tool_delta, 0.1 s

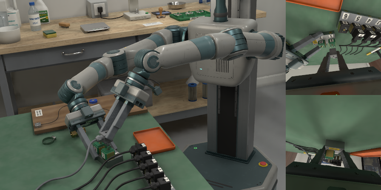R -167 648 1096, 47 58 -67, 82 0 58, 60. L -146 559 1053, -54 75 -39, 58 0 -81, 27. Camera 667, -2 38 92, 100 6 0

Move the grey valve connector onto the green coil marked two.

R514503509499503500490 L501501501500500500473
